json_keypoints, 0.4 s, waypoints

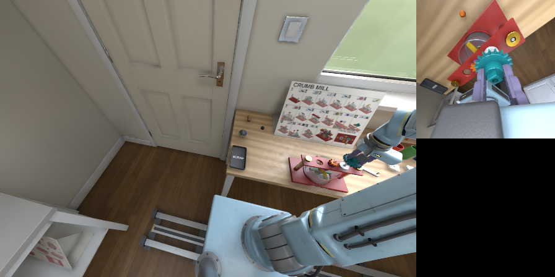R 399 -286 184, 0 0 -100, -49 -87 0, 28. Base. Camera 12 202 660, 58 14 -80, 23 -97 0
{"arm": {"points": [398.6, -285.9, 303.8, 410.2, -264.8, 183.9, 387.0, -306.6, 183.8]}, "base": [0.0, 0.0, 0.000]}

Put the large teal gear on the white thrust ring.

{"arm": {"points": [398.8, -286.6, 272.3, 403.8, -277.6, 152.3, 394.0, -295.2, 152.3]}, "base": [0.0, -0.1, 0.000]}
